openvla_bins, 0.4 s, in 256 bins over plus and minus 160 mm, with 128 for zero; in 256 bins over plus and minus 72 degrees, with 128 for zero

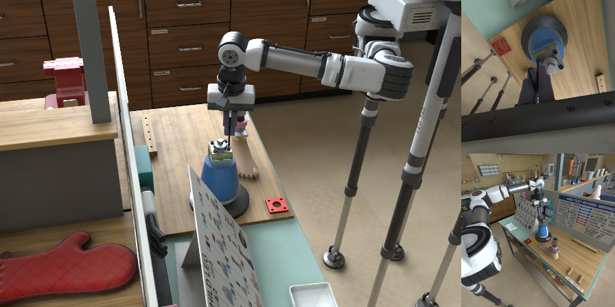R -3 -60 1362, -4 78 63, -100 -3 -2, 4. Base. Camera 1865, 3 -79 -62

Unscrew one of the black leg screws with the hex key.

127 128 128 125 197 183 1 128 128 128
